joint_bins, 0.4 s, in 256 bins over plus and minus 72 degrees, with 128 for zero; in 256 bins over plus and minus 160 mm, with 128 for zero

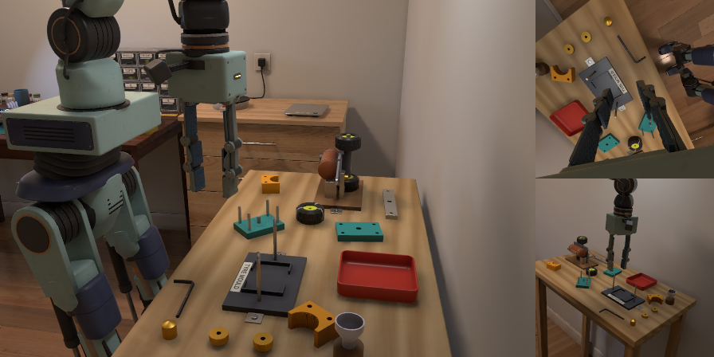R joints 8 31 -37 106 24 51 46, 406 -280 182, 0 1 -100, -98 21 0, 45. Torso joints 442. Base. Camera 664 -919 430, -25 91 -34, 97 26 -1

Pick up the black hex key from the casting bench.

152 141 139 120 132 122 91 82 128 128 128 128
